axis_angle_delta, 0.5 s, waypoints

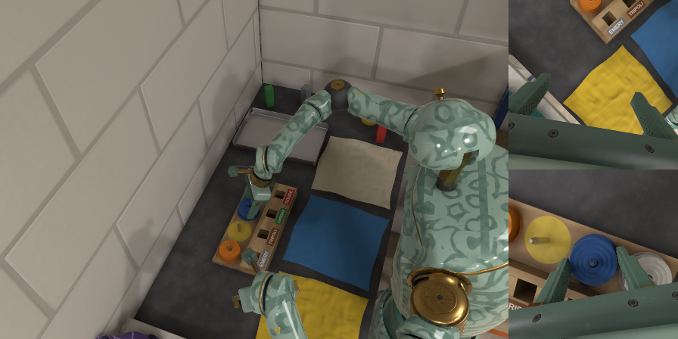R 600 -88 843, 30 16 -94, 45 -89 -1, 62. L 460 251 1009, 22 -37 -90, -87 -50 0, 110. Base. Camera 310 679 1987, 21 -61 -77, -96 -26 -5

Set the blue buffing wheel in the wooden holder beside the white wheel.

right position: 0.0 0.0 -0.9; rotation: -0.63 0.76 0.17 0.1; gripper: 5.8
left position: 0.0 0.0 0.0
base: 0.0 0.0 0.0
